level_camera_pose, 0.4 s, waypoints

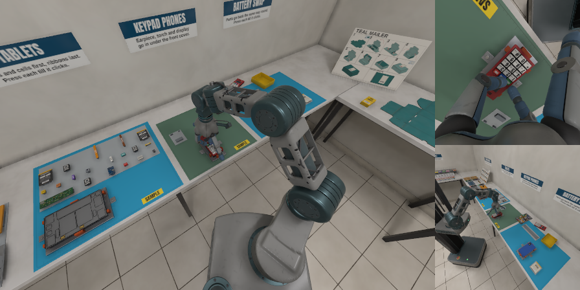R -49 633 484, 0 100 0, -83 0 -56, 8, tips 0 -14 158, 124 0 138, 0 13 157, -123 0 138. Base. Camera 693, 0 81 59, 100 0 0
R488658371500600500417500444008t500500500i500500500m500500500r500500500 B500500500

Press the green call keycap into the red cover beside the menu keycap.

R488644371500600500417500444045t500482500i501500500m500518500r500500499
